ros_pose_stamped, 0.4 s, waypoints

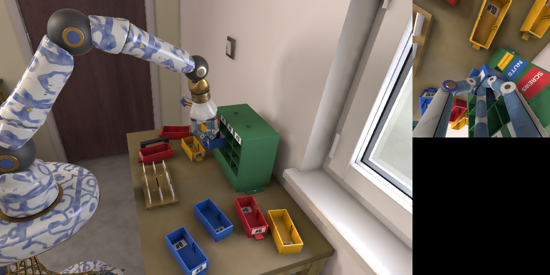R 611 70 139, 20 2 -98, 98 3 20, 0, tips 0 -10 145, 5 4 146, -5 3 146. Base. Camera 347 -651 619, 28 80 -53, 95 -31 4
pose: {position: {x: 0.6111, y: 0.0705, z: 0.1386}, orientation: {x: 0.694, y: 0.713, z: 0.076, w: 0.065}}
gripper: {position: 0.0000}
thumb: {thumb_x: 0.0000, thumb_y: -0.0101, thumb_z: 0.1454}
index: {index_x: 0.0053, index_y: 0.0036, index_z: 0.1455}
middle: {middle_x: -0.0049, middle_y: 0.0031, middle_z: 0.1458}
base: {forward: 0.0000, left: 0.0000, turn_left: 0.000}

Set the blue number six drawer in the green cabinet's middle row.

pose: {position: {x: 0.6103, y: 0.0705, z: 0.1528}, orientation: {x: 0.694, y: 0.713, z: 0.076, w: 0.065}}
gripper: {position: 0.0044}
thumb: {thumb_x: 0.0000, thumb_y: -0.0133, thumb_z: 0.1450}
index: {index_x: 0.0083, index_y: 0.0052, index_z: 0.1453}
middle: {middle_x: -0.0077, middle_y: 0.0052, middle_z: 0.1455}
